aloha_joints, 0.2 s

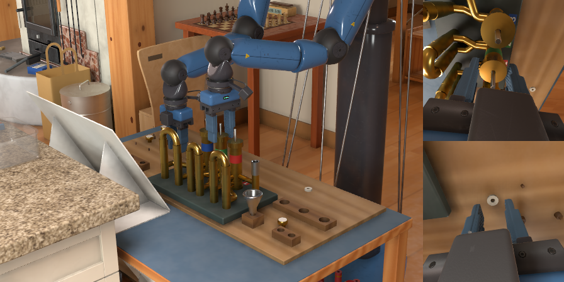R joints -5 13 73 0 -86 3, 508 -181 56, 0 0 -100, 4 -100 0, 35. L joints -18 23 79 0 -101 -76, 548 58 168, 0 -1 -100, -100 9 -1, 44. Torso joints 750. Base. Camera 1668 1336 829, -60 -71 -37, -75 66 -3
[-0.323, 0.395, 1.379, 0.005, -1.767, -1.335, 0.46, -0.084, 0.220, 1.281, -0.003, -1.501, 0.044, 0.37, 0.750, 0.000, 0.000, 0.000]

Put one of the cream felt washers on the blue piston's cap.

[-0.323, 0.396, 1.377, 0.003, -1.769, -0.871, 0.46, -0.084, 0.220, 1.281, -0.003, -1.502, 0.044, 0.37, 0.750, 0.000, 0.000, 0.000]
